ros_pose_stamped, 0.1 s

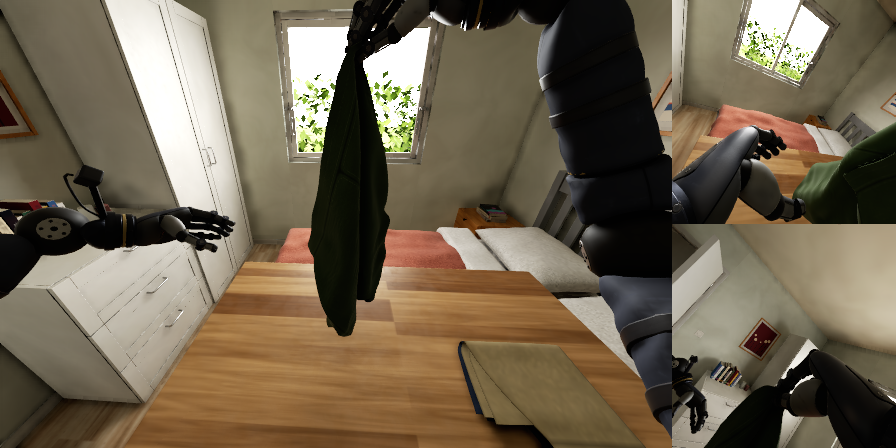R 540 -6 732, 24 71 -66, 22 62 75, 0, tips 16 40 126, 21 52 126, 8 52 126, -12 47 121, -28 49 109. L 532 270 422, 9 -89 -45, -100 -10 0, 73, tips 15 -2 124, 21 -91 126, 4 -91 125, -13 -91 121, -27 -92 108. Base. Head 3 29. Camera 141 5 668, 88 4 -48, 5 -100 0
right_pose: {position: {x: 0.5402, y: -0.0057, z: 0.7321}, orientation: {x: 0.151, y: 0.898, z: 0.408, w: 0.066}}
right_gripper: {position: 0.0000}
right_thumb: {thumb_x: 0.0160, thumb_y: 0.0403, thumb_z: 0.1257}
right_index: {index_x: 0.0215, index_y: 0.0522, index_z: 0.1262}
right_middle: {middle_x: 0.0084, middle_y: 0.0521, middle_z: 0.1261}
right_ring: {ring_x: -0.0124, ring_y: 0.0469, ring_z: 0.1211}
right_little: {little_x: -0.0276, little_y: 0.0489, little_z: 0.1093}
left_pose: {position: {x: 0.5317, y: 0.2698, z: 0.4216}, orientation: {x: 0.631, y: -0.574, z: 0.387, w: 0.351}}
left_gripper: {position: 0.0734}
left_thumb: {thumb_x: 0.0152, thumb_y: -0.0024, thumb_z: 0.1243}
left_index: {index_x: 0.0211, index_y: -0.0911, index_z: 0.1256}
left_middle: {middle_x: 0.0038, middle_y: -0.0905, middle_z: 0.1251}
left_ring: {ring_x: -0.0126, ring_y: -0.0913, ring_z: 0.1214}
left_little: {little_x: -0.0274, little_y: -0.0916, little_z: 0.1084}
base: {forward: 0.0000, left: 0.0000, turn_left: 0.000}
head: {pan: 0.051, tilt: 0.500}

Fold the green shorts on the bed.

right_pose: {position: {x: 0.5397, y: -0.0058, z: 0.7328}, orientation: {x: 0.151, y: 0.898, z: 0.408, w: 0.066}}
right_thumb: {thumb_x: 0.0213, thumb_y: 0.0841, thumb_z: 0.1004}
right_index: {index_x: 0.0186, index_y: 0.0265, index_z: 0.1133}
right_middle: {middle_x: 0.0047, middle_y: 0.0385, middle_z: 0.1186}
right_ring: {ring_x: -0.0124, ring_y: 0.0472, ring_z: 0.1216}
right_little: {little_x: -0.0273, little_y: 0.0491, little_z: 0.1092}
left_pose: {position: {x: 0.5314, y: 0.2697, z: 0.4218}, orientation: {x: 0.631, y: -0.574, z: 0.387, w: 0.351}}
left_gripper: {position: 0.0733}
left_thumb: {thumb_x: 0.0150, thumb_y: -0.0017, thumb_z: 0.1241}
left_index: {index_x: 0.0206, index_y: -0.0912, index_z: 0.1248}
left_middle: {middle_x: 0.0045, middle_y: -0.0910, middle_z: 0.1251}
left_ring: {ring_x: -0.0122, ring_y: -0.0916, ring_z: 0.1220}
left_little: {little_x: -0.0276, little_y: -0.0931, little_z: 0.1082}
